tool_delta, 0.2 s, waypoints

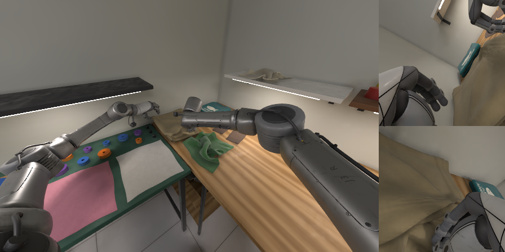R 4 449 644, 0 100 0, 3 0 100, 0, tips 18 46 133, 25 56 134, 6 57 134, -11 54 131. L -232 390 730, 12 77 63, -75 49 -46, 45, tips 13 -20 134, 25 -81 135, 7 -81 136, -11 -82 131. Base. Head 15 33. Camera 497, 0 55 84, 100 0 0

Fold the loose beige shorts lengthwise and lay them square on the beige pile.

R495505502500500500500t499499501i500501500m500502501r500500500 L500500501500500500499t500500500i500499500m500499500r500500500 B500500500
